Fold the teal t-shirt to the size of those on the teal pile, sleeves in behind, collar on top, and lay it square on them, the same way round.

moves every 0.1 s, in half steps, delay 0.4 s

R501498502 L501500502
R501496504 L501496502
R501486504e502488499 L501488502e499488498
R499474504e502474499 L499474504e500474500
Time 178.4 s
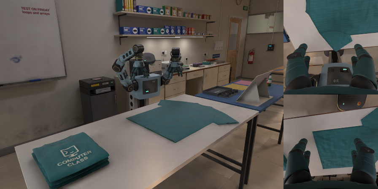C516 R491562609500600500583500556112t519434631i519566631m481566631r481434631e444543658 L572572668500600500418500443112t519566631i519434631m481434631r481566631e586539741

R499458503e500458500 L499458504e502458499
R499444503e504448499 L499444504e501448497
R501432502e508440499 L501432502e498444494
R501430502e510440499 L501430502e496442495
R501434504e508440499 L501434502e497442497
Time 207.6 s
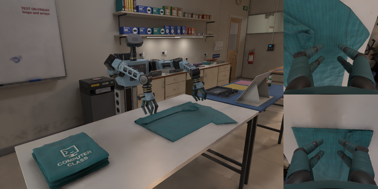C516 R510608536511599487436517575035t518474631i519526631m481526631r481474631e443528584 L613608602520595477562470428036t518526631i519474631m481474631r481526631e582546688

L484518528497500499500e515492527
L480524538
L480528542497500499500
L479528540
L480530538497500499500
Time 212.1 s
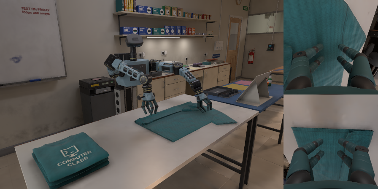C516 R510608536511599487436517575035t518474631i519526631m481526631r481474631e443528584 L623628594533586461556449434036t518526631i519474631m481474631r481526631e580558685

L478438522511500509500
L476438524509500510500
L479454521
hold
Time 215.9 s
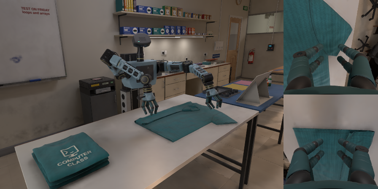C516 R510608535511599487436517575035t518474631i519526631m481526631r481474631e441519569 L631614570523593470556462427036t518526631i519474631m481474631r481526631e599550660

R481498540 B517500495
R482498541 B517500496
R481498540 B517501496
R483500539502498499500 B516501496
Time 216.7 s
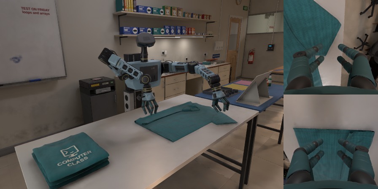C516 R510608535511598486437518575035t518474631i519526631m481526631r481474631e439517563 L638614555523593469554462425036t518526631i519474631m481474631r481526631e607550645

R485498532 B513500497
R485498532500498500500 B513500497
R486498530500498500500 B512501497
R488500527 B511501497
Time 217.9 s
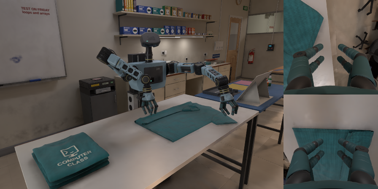C516 R509608536511598487437517575035t518474631i519526631m481526631r481474631e438515556 L644614538522593469552462424036t518526631i519474631m481474631r481526631e616550629

B502500499
R497500505
hold
hold
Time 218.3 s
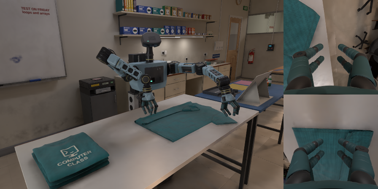C516 R509608536511598487436517575035t518474631i519526631m481526631r481474631e438515555 L645614535521593469552462423036t518526631i519474631m481474631r481526631e618550627

R499498504
hold
hold
hold
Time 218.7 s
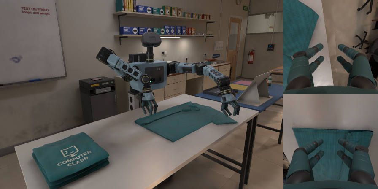C516 R509608536511598487436517575035t518474631i519526631m481526631r481474631e437515555 L645614535521593469552462423036t518526631i519474631m481474631r481526631e618550626

R497498499
R494494487499506498500
R486486469496512495500
R475478447495520491500
R459470425494528489500
R444468411497536484500
R432468400498544482500e424554526
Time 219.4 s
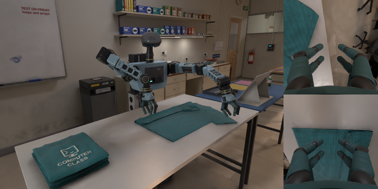C516 R509608536511598487436517575035t518474631i519526631m481526631r481474631e437515555 L645614535521593469552462423036t518526631i519474631m481474631r481526631e618550626

R422476399503548476500e422574525
R420490401507548475500e424594520
R426510412514544470500e437612512
R443532428520538471500e454628500
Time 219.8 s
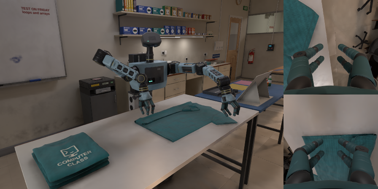C516 R504604525515597483448522583035t518474631i519526631m481526631r481474631e429519558 L645614535521593469552462423036t518526631i519474631m481474631r481526631e618550626

R472554446526528471500e474644485
R511570463531516471500
R555578481534502475500e534648449
R595578495533488479500e565630435
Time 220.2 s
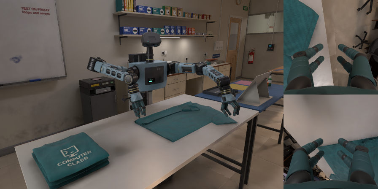C516 R493601511522596481471525592035t518474631i519526631m481526631r481474631e417532562 L645614535521593469552462423036t518526631i519474631m481474631r481526631e618550626

R628566506527474487500e593604424
R652548515520462498500e620572416
R659526519513456507500e638540414
R655504520502452514500e650506417
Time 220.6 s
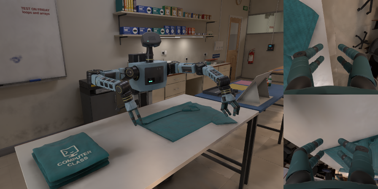C516 R489609502536593491488515598035t518474631i519526631m481526631r481474631e415554559 L645614535521593469552462423036t518526631i519474631m481474631r481526631e618550626

R641484516494452521500e648478430
R621468510486454528500e645450441
R599454502479458532500e635436457
R577442492473464534500e621428472
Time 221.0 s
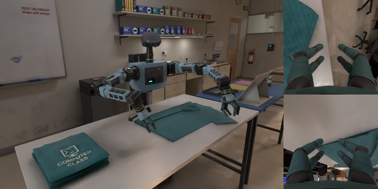C516 R508620503543590511476500597035t518474631i519526631m481526631r481474631e431568547 L645614534522593469552462423036t518526631i519474631m481474631r481526631e618550626

R558436486471470534500e608424483
R543436482472476532500e592426494 Le496502493
R531442484475482527500e574434502
R520450485479488521500
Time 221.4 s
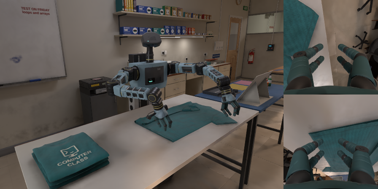C516 R532617505526595518450497586035t518474631i519526631m481526631r481474631e453563537 L645614534522593469552462423036t518526631i519474631m481474631r481526631e618550626

R510464491484492516500
R505478494
hold
hold
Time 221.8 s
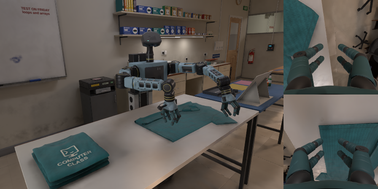C516 R540608502507600507438499578035t518474631i519526631m481526631r481474631e468551534 L645614535521593469552462423036t518526631i519474631m481474631r481526631e618550626

hold
R499504503 L499500511503500501500
R499510503 L502500518503498503500t500501500m500499500r500501500
R499518503 L503502529506498505500
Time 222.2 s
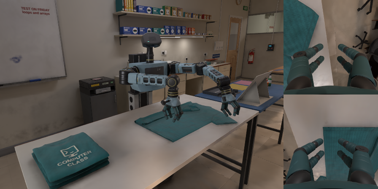C516 R541604500500600501435500576035t518474631i519526631m481526631r481474631e472547535 L645614535521593469552462423036t518526631i519474631m481474631r481526631e618550626

R499522503 L505502534508496506500
R499526503 L506506538511496507500
R499530503 L506508540511496509500
R501534502 L508510544514494510500
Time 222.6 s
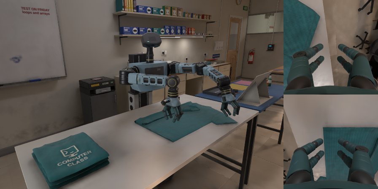C516 R541604500500600500435500576035t518474631i519526631m481526631r481474631e472548535 L645614535521593469552463423036t518526631i519474631m481474631r481526631e618550627

R501536502 L506514544514494510500
R501538502 L506516546514494512500
R498540501t500499500i500501500m500501500 L506520544514494512500t500501500i500499500r500501500
R498540501499500498500 L506522544516494512500
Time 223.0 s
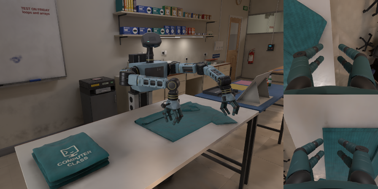C516 R541609500500600500435500576035t518474631i519526631m481526631r481474631e472549535 L646615541518595475555470423037t518526631i519474631m481473631r481526631e620550629

R498542501 L505524542516494512500
R498542501 L504524539516494512500
R499540503 L503526537516494512500m500499500
R499540503 L503528535514496510500
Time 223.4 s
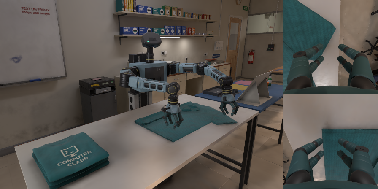C516 R541615500500600500435500576036t518474631i519526631m481526631r481474631e473552535 L647618548512598483560479422037t518527631i519474631m481473631r481527631e621551631

R501538502 L502530533511496509500
R500536500 L501532529508498506500
R498534501r500499500 L500532525506498506500i500499500
R498532501 L499532523506498505500
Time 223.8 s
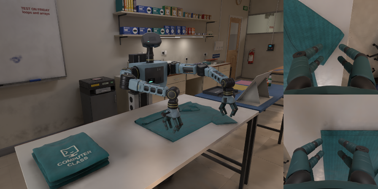C516 R541622500500600500435500576037t518473631i519527631m481526631r481474631e473555535 L648622554506599492563490423038t518527631i519473631m481473631r481527631e622553631

R499528503 L500530519506498505500
R499526503 L499528517506498505500
R501520502 L500524513
L499516509
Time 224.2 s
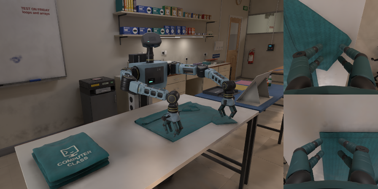C516 R541628500500600500435500576037t518473631i519527631m481526631r481474631e474557535 L648627558503600497564496424039t518527631i519473631m481473631r481527631e622556631

R499506503
hold
hold
hold
